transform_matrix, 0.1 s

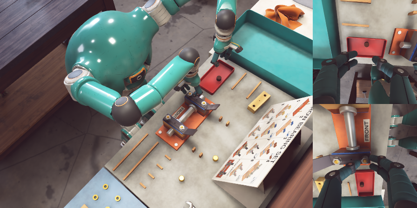R 397 53 108, -1 2 -100, -100 3 1, 20, tips 0 -19 145, 12 18 146, -12 18 147. L 420 238 142, -1 0 -100, -2 -100 0, 34, tips 0 26 145, 12 -25 146, -12 -25 147. Base. Camera 816 -483 1209, -39 32 -86, 76 64 -11
right matrix: -0.026 -1.000 -0.009 0.397 -1.000 0.025 0.017 0.053 -0.016 0.010 -1.000 0.108; gripper: 0.020; thumb: 0.000 -0.019 0.145; index: 0.012 0.018 0.146; middle: -0.012 0.018 0.147
left matrix: 1.000 -0.023 -0.006 0.420 -0.023 -1.000 0.003 0.238 -0.006 -0.003 -1.000 0.142; gripper: 0.034; thumb: 0.000 0.026 0.145; index: 0.012 -0.025 0.146; middle: -0.012 -0.025 0.147
base: 0.000 0.000 0.000

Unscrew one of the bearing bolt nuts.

right matrix: -0.506 -0.862 -0.008 0.398 -0.862 0.506 0.018 0.053 -0.011 0.016 -1.000 0.106
left matrix: 1.000 -0.023 -0.005 0.420 -0.023 -1.000 0.003 0.238 -0.005 -0.002 -1.000 0.142; middle: -0.012 -0.026 0.146
